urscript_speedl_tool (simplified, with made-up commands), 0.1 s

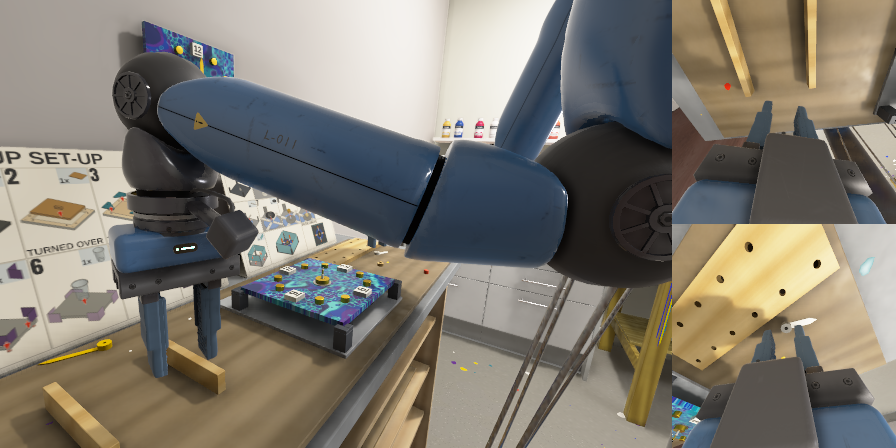R 133 237 891, -1 100 0, 85 1 53, 30. L -138 188 272, 0 100 0, 76 0 65, 34. Base. Camera 1136, 1 21 98, 100 -5 0

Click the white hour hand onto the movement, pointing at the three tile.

right: speedl(in_tool([-0.005, 0.003, 0.013, 0.00, 0.00, 0.00]), a=5)
right: rq_move(173)
left: speedl(in_tool([0.000, 0.000, 0.000, 0.00, 0.00, 0.00]), a=5)
left: rq_move(164)
set_base([0.000, 0.000, 0.00])
